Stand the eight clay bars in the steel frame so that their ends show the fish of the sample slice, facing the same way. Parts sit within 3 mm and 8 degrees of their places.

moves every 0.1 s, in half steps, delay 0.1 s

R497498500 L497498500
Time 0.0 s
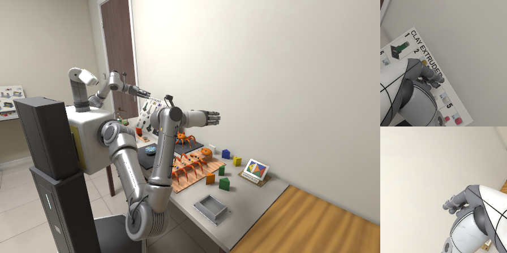C520 R513561447532526591595492469104t509490633i525612635m507613635r489613631e464616354 L419560582596529496505469405104t509510633i525388635m506387635r489387631e311585594

R497496500 L497496500
R496490499e500492500 L496490499e500492500
R497480497e500482500 L497482497e500484500
R497472497e500474500 L497472497e500474500
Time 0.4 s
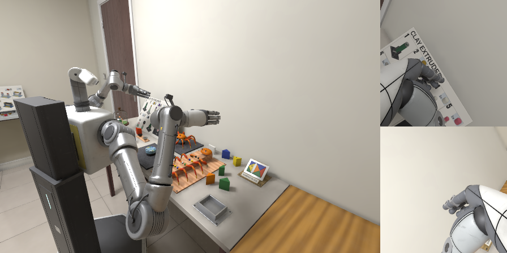C520 R513560447532526591595492469104t509490633i525612635m507613635r489613631e465616354 L419559582596529496505469405104t509510633i525388635m506387635r489387631e311584595

R496464499e500466500 L497466500e500468500
R497456500e500458500 L497458500e498460499
R497448500e503450500 L496450499e500452500
R496444499e507444501 L496444499e502448501
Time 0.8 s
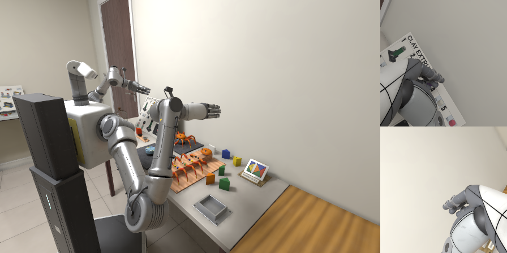C520 R513552447532526591595492469104t509490633i525612635m507613635r489613631e465609354 L419551582596529496505469405104t509510633i525388635m506387635r489387631e311577594

R496442499e508444499 L497442500e503448500
R498450499e503450500 L498448499e502454501
R498454499e500456500 L497454497e500456500
R497456497e500458500 L497456497e500458500
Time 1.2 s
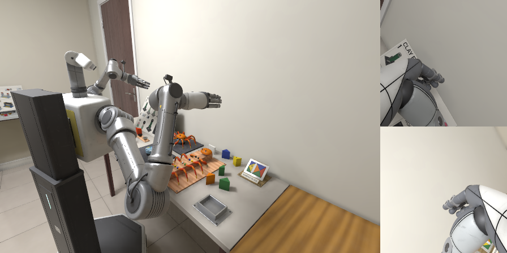C520 R513541447532527591595492469104t509490633i525612635m507613635r489613631e466598354 L419540582596529496505469405104t509510633i525388635m506387635r489387631e311566595

R496456499e502458501 L496458499e500460500
R496454499e502456501 L496456499e500458500
R497452500e502454501 L497452500e500456500
R498450499e500452500 L497450500e500452500
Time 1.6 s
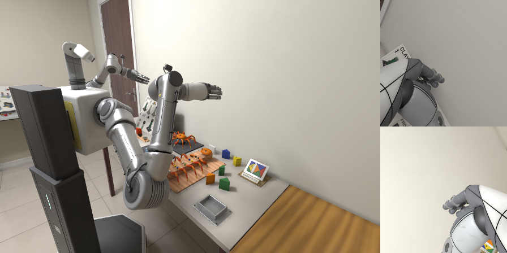C520 R513532447532526591595492469104t509490633i525612635m507613635r489613631e465589354 L419531582596529496506469405104t509510633i525388635m506387635r489387631e311558595

R497450497e500452500 L497452497e500454500
R496450499e500452500 L497452497e500454500
R496450499e502452501 L496450499e500454500
R497450500e500452500 L497450500e500452500
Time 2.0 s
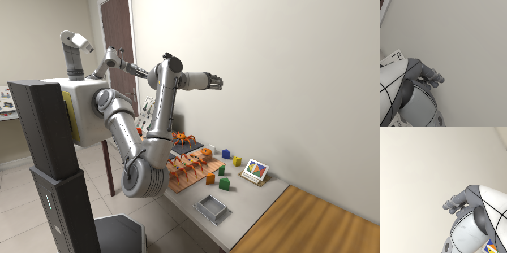C520 R513521447532526591595492469104t509490633i525612635m507613635r489613631e466576354 L419520582596529496505469405104t509510633i525388635m506387635r489387631e311545595

R496452499e500452500 L496452499e500454500
R496452499e500452500 L496452499e500454500
R497452497e500454500 L496452499e500454500
R497452497e502454501 L497452497e500454500
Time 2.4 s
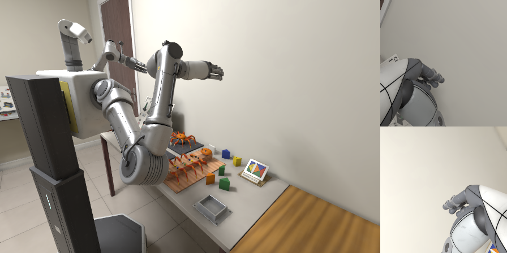C520 R513511447532526591595492469104t509490633i525612635m507613635r489613631e465567354 L419510582596529496506469405104t509510633i525388635m506387635r489387631e311535595

R496450499e503452500 L497452497e500454500
R497452500e502454501 L497454500e500456500
R497452500e502452501 L497452500e500454500
R496450499e500452500 L496450499e500454500
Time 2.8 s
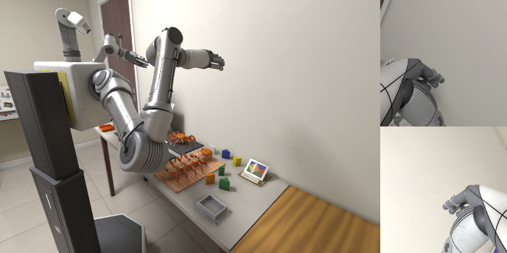C520 R513502447532526591595492469104t509490633i525612635m507613635r489613631e465557354 L419501582596529496505469405104t509510633i525388635m506387635r489387631e311526595

R496450499e501450498 L496450499e500452500
R496454499e500456500 L496454499e500456500
R497456497e499458502 L496456499e500458500
R497460497e496462502 L497462497e498462499
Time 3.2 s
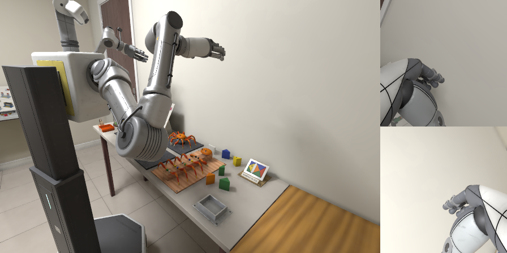C520 R513494447532526591595492469104t509490633i525612635m507613635r489613631e465550354 L419492582596529496505469405104t509510633i525388635m506387635r489387631e311519595

R496468499e494468501 L497468497e497468500
R496476499e497478500 L496478499e498478499
R496484499e502486501 L494486501e498488499
Re503494500
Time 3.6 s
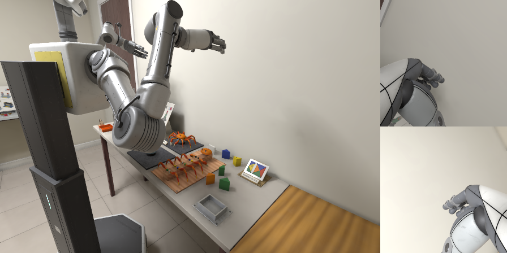C520 R513488447532527591595492469104t509490633i525612635m507613635r489613631e464543354 L419487582596529496505469405104t509510633i525388635m506387635r489387631e311511594

L497496500
hold
hold
hold
B497499500
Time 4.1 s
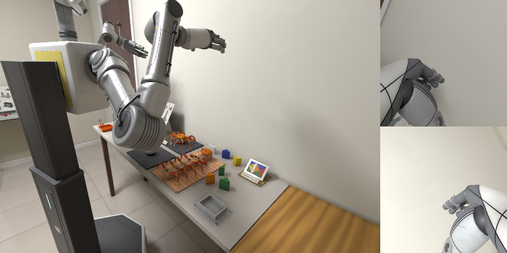C520 R513488447532526591595492469104t509490633i525612635m507613635r489613631e464543354 L419486582596529496505469405104t509510633i525388635m506387635r489387631e311511594

B488494500
B473488500
B460482500
B454480499
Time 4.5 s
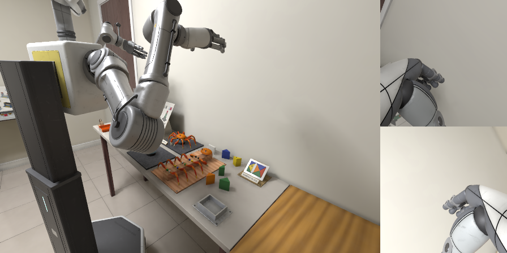C520 R512488439532527591595492469104t509490633i525612635m507613635r489613631e462543343 L418487574596529496505469405104t509510633i525388635m506387635r489387631e309511584

B458481499
B467485499
B483492500
hold
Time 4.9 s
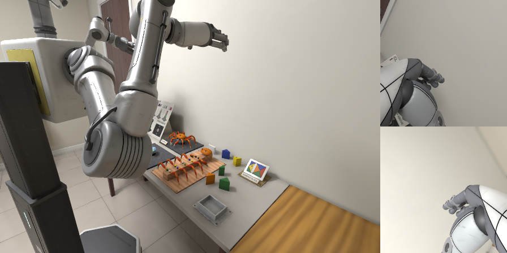C520 R510487418532526591595492468104t509490633i525612635m507613635r489613631e461543330 L416485553596529496505470405104t509510633i525388635m506387635r489387631e308511571

hold
hold
hold
hold
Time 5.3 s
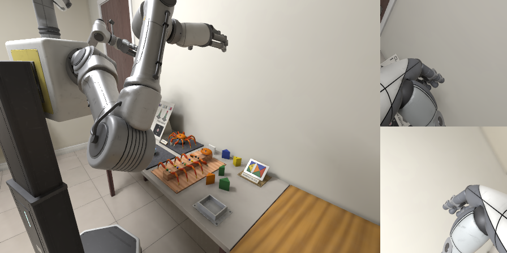C520 R510487424532527591595492469104t509490633i525612635m507613635r489613631e462542329 L416487559596529496505469405104t509510633i525388635m506387635r489387631e308511570

hold
hold
hold
R497498507
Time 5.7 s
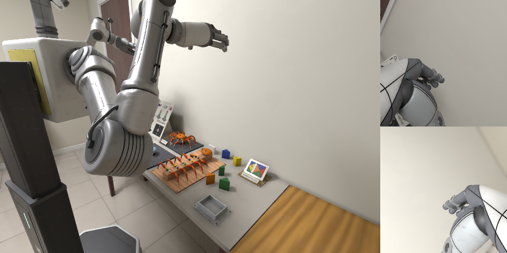C520 R511488421532526591595492469104t509490633i525612635m507613635r489613631e461543329 L417486556596529496505470405104t509510633i525388635m506387635r489387631e308511569

hold
hold
Rr500495501
Rr499471498
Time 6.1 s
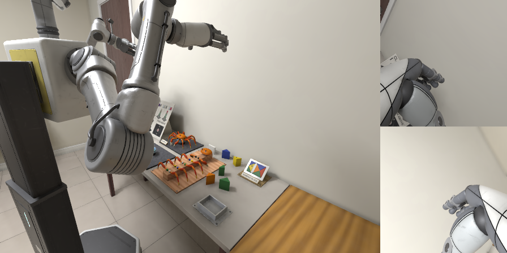C520 R510488422532526591595492469104t509490633i525612635m507613635r489612632e461543329 L416486557596529496505469405104t509510633i525388635m506387635r489387631e308511570

Ri501500500r499437474
Rr500439447
Rr506466449
Rr503493468
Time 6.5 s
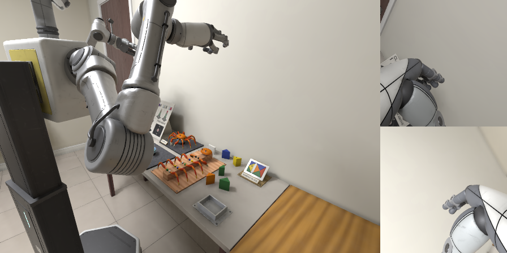C520 R511488422532527591595492469104t509490633i526612635m507613635r490545592e461543329 L417486557596529496505469405104t509510633i525388635m506387635r489387631e308511569

Rr500501489
Rr499500495
Rt501505501i500497501m500497500
R497498503t501508501i500493501m500494500
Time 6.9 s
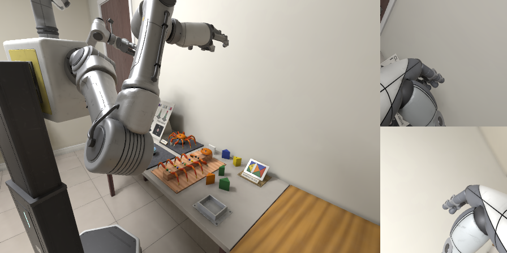C520 R510488422532526591595492469104t509490633i526612635m507613635r489544572e461543329 L417486557596529496505469405104t509510633i525388635m506387635r489387631e308511569

Rt502510500i500490500m500491500r500500499
R497498503t502510500i500490499m500490500
Rt502510500i500491499m500489500
Rt502510500i500491500m500489500
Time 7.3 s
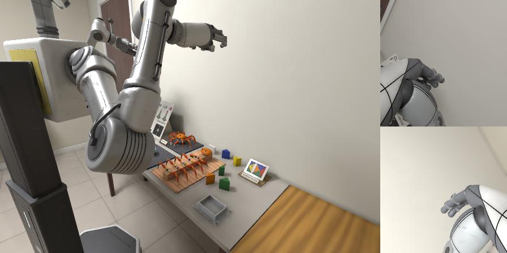C520 R511488423532526591595492469082t511503634i526600635m506602635r489543571e462542329 L417486557596529496505469405104t509510633i525388635m506387635r489387631e308511569

Rt502510500i500490500m500489500
Rt502510500i500490500m500489500
Rt502510500i500490500m500489500
R494498498t502510500i500490500m500489500
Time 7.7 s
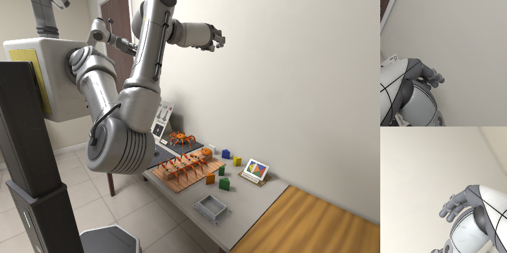C520 R511488423532526591595492469056t513515634i526587635m506587635r489543571e462542329 L417486557596529496505469405104t509510633i525388635m506387635r489387631e308511569

R493496497t500501500i500498500m500499500
Rt500506499i500496499m500497499r500500498
Rt500499500i500498500m500497500r501500500
Rt500499500i500500501m500499500r500500501
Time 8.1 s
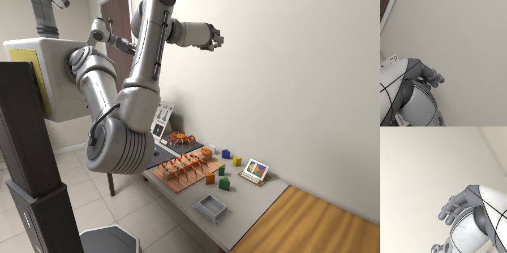C520 R510487422532526591595492469041t514523634i526580635m506580635r489543570e462542329 L416486557596529496505469405104t509510633i525388635m506387635r489387631e308511569

Rt500502500i500499500m500499500r500500501
Rt500501500m500499500
hold
R499504502500500503500t500505500i500497500m500497500r500500498
R501512508502498510500t500500501i500500501m501500500r500500501
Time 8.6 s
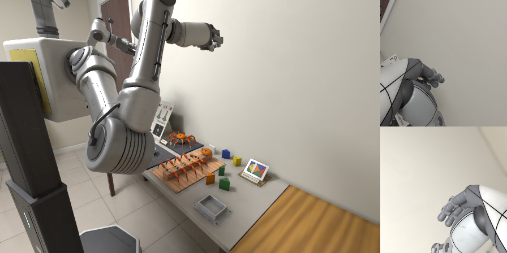C520 R510487422532526591595492469039t514523634i526578635m506578635r489543571e462542329 L417486557596529496505469405104t509510633i525388635m506387635r489387631e308511569

R506520515503496515500t500502500m500499500r500500501
R510530523504496521500t500498500i500501500m500501500r500500501e520504511
R512540530504496527500e528508520
R512550536506494533500e528508523
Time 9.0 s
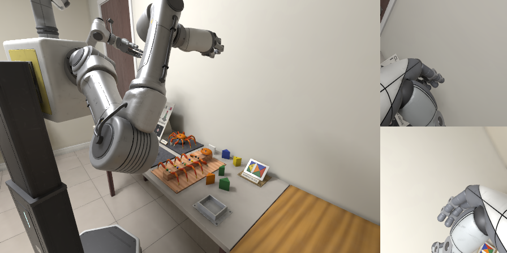C520 R513494427526528593596507471038t514524634i526578635m507578635r489543572e465543331 L416486557596529496505469405104t509510633i525388635m506387635r489387631e308511569

R512560543505494538500e528506520
R511570547503494544500e532504524
R509580553502496548500e536502529
R503590557499498553500e539502531
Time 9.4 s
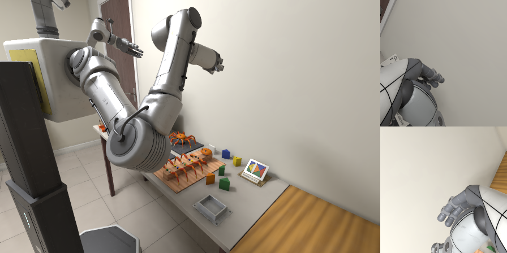C520 R515507436514530594591533476039t514523634i526578635m507578635r489543572e469545335 L417486557596529496505469405104t509510633i525388635m506387635r489387631e308511570

R496598559493500556500e544500535
R489606561489500558500e545498539
R483616559485502560500e544496538
R476622552479506561500e543496540
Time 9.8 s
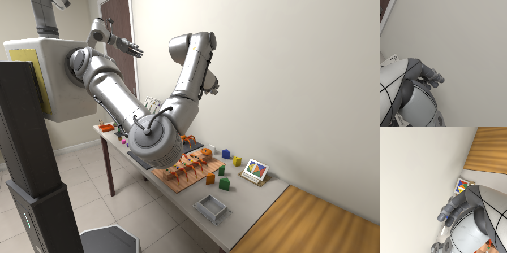C520 R514529449500537593571565474039t514523634i526578635m507578635r489543572e477546342 L417486557596529496505469405104t509510633i525388635m506387635r489387631e308511569

R466626545474510561500e544494544
R461624538469512557500e546492548
R462622531464514551500e548492552
R467616528462516544500
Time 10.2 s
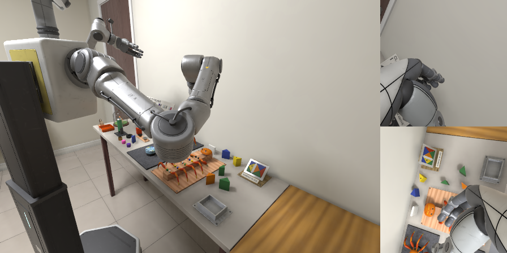C520 R506559458487553584532582453039t514523634i526578635m507578635r489543572e488545353 L417486557596529496505469405104t509510633i525388635m506387635r489387631e308511570

R476610527460516537500
R487600526462518528500e550484566
R495592522461520520500e549482570
R504586514460522511500e546480570
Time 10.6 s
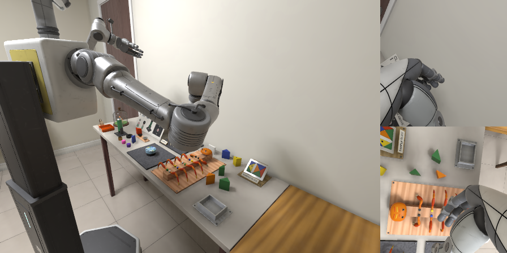C520 R504582463484571568507570429039t514523634i526578635m507578635r489543572e497543366 L417486557596529496505469405104t509510633i525388635m506387635r489387631e308511569

R512580504459522506500e544474569
R521574494459522500500e540472565
R527568483460524496500e536466560
R533560472461526491500e532466556
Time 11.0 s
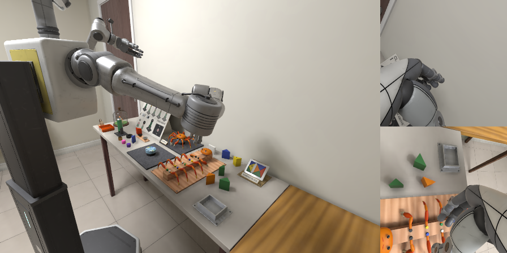C520 R507597463491586550494550413039t514523634i526578635m507578635r489543572e504539376 L417486557596529496505469405104t509510633i525388635m506387635r489387631e308511570

R540550460460526486500e527468553
R545540454463524483500e524466547
R549530449464524481500e520466542
R550520445465524480500e517470537
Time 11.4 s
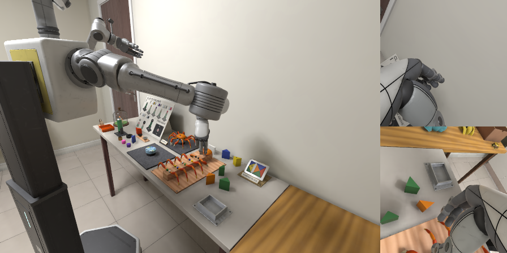C520 R517608454507596525481526405039t514523634i526578635m507578635r489543572e509531385 L417486557596529496505469405104t509510633i525388635m506387635r489387631e308511570

R552510442468524476500e515468533
R551504443472522477500e513468528
R550496445475520477500e510474523
R544492448478516480500e508478522
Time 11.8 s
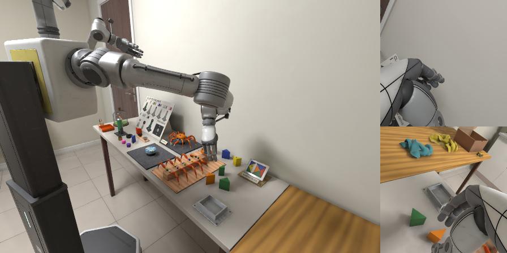C520 R531610440527596499467508406039t514523634i526578635m507578635r489543572e513523392 L417486557596529496505469405104t509510633i525388635m506387635r489387631e308511569

R539490452479516481500e506480518
R534488458484514482500e506480518
R529488464487512484500e504486514
R520488472489508488500e502492510
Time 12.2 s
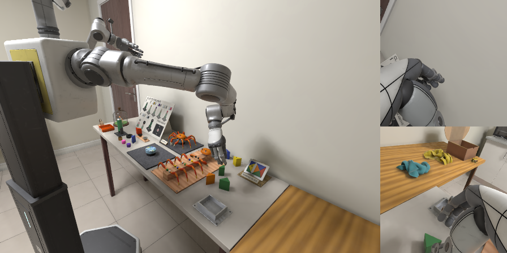C520 R539608430538591484458502409039t514523634i526578635m507578635r489543572e514518395 L417486557596529496505469405104t509510633i525388635m506387635r489387631e308511569

R514490480493506492500e502494510
R504494488495502496500
R501496496
R498496499498500499500
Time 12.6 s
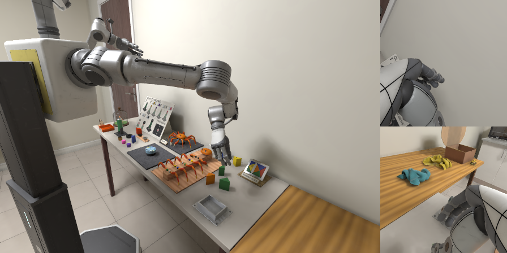C520 R542607427540589480456500410039t514523634i526578635m507578635r489543572e514517395 L417486557596529496505469405104t509510633i525388635m506387635r489387631e308511570

hold
hold
R493506497
R489516494
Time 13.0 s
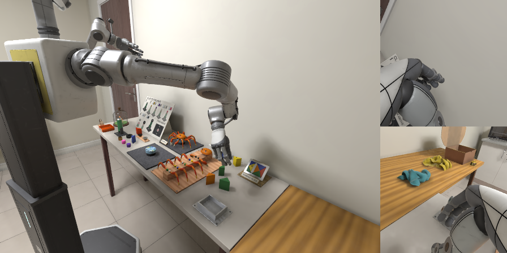C520 R542607427541589480456500410039t514523634i526578635m507578635r489543572e514517395 L417486557596529496505469405104t509510633i525388635m506387635r489387631e308511570

R491538495
R496556499
R497568500
R497564500
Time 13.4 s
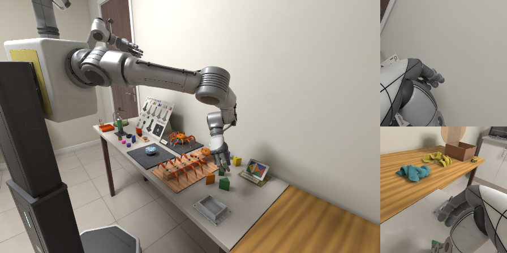C520 R541616427540589479456499410039t514523634i526578635m507578635r489543572e514521397 L416486557596529496505469405104t509510633i525388635m506387635r489387631e308511569

R496548499
R497526497
R497508497503500500500
hold
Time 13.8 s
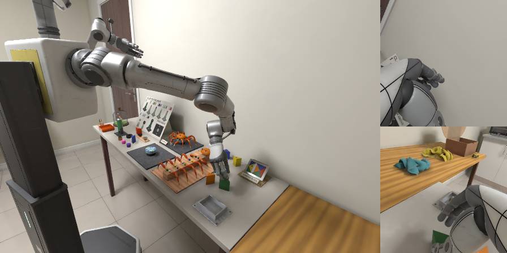C520 R541626427540589479456499410039t514523634i526578635m507578635r489543572e513528400 L417486557596529496505469405104t509510633i525388635m506387635r489387631e308511569

hold
R497498500
hold
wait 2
R499496502
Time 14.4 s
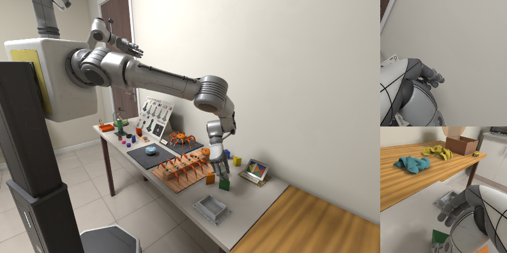C520 R541626427540589480455500410039t514523634i526578635m507578635r489543572e513528400 L417486557596529496505469405104t509510633i525388635m506387635r489387631e308511569

hold
hold
hold
R497502497
R498508496498498499500
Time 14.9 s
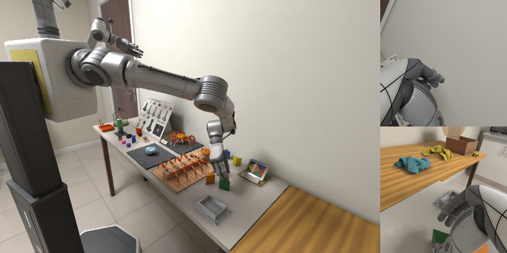C520 R541626427540589480455500410039t514523634i526578635m507578635r489543572e513529400 L417486557596529496505469405104t509510633i525388635m506387635r489387631e308511569

R497516495
R497522497
R496528499
R497528500t500502500i500499500m500499500
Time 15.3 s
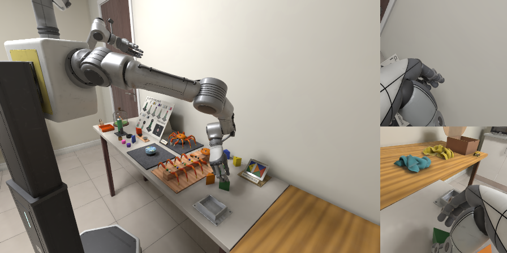C520 R541630426541589480456500410039t514523634i526578635m507578635r489543572e512532401 L417486557596529496505469405104t509510633i525388635m506387635r489387631e308511569

R498520499t501505500i500495500m500495500
R497510497
R497502497t501504500i500495500m500495500
Rt501503500i500495500m500495500
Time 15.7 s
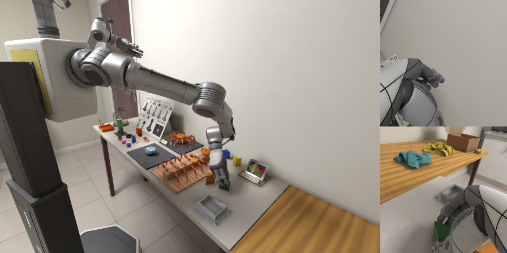C520 R541634426541589480456500410031t515527634i526574635m507574635r489543572e512534402 L417486557596529496505469405104t509510633i525388635m506387635r489387631e308511570

Rt500500501
Rt500503499i500499499m500499499r500500499
Rt501509498i499499499m500499499r500500497
R495490493t501513496i499498499m500497498r500500497
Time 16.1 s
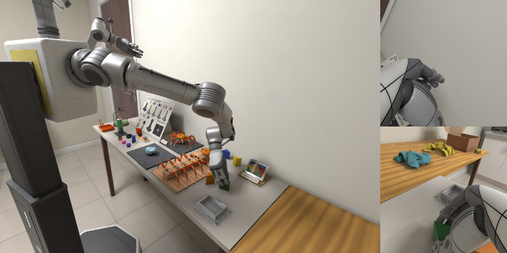C520 R541634426541589480456500410028t515527635i526571635m507571635r489543571e512534402 L416486557596529496505469405104t509510633i525388635m506387635r489387631e308511569

R490476484500504500500t501510497i499496499r500500497
R479456462500512500500t500510498i500494499m500494498r500500497
R468444441500518500500t500509498r500500497
R457452419499524502500t500509498r500500497
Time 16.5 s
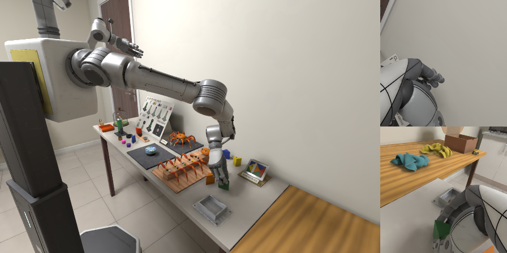C520 R539630423540589479453500412026t515530633i525572635m507572635r489543567e512530398 L417486557596529496505469405104t509510633i525388635m506387635r489387631e308511569

R452470407499528502500t500510498r500501497
R448486402499530502500t500510498r500501497
R450494403499530502500t500510498r500501497
R454498411499528502500t500510498
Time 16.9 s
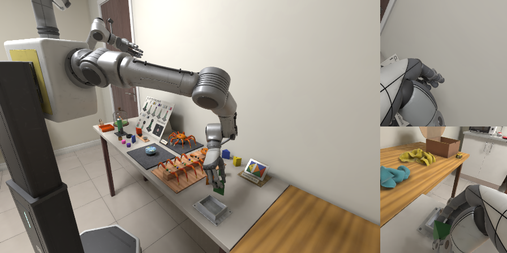C520 R530623405536589471438500422026t515529634i526571635m507571635r489544563e511521385 L416486556596529496505469405104t509510633i525388635m506387635r489387631e308511569

R462500426499524502500t500510498r500501498
R473504450499516502500t500510498
R484510472t500510498r500502499
Rt500510498i499496499
